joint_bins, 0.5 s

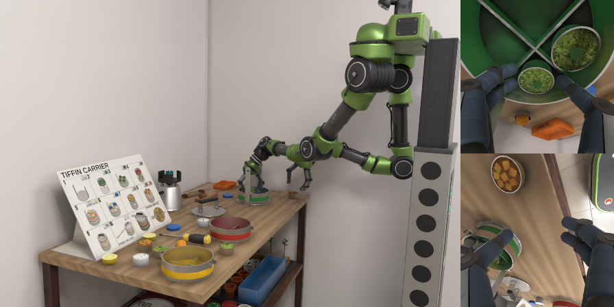R joints -21 -14 124 -24 -62 -144, 469 -117 913, 25 7 -97, -95 19 -23, 65, tips 0 -42 145, 12 41 147, -12 40 146. L joints -30 36 54 -38 -73 -95, 679 -53 867, 14 -14 -98, 70 71 0, 52, tips 0 35 145, 12 -34 147, -12 -35 147. Torso joints 660. Base. Camera -259 1615 1342, 53 -83 -15, -84 -54 2

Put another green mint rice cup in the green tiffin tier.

128 128 128 128 128 128 133 128 128 128 128 128 128 128 128 128 133 121 186 136 89 90 106 128 128 128 128 128 128 128 128 128 128 128 128 128
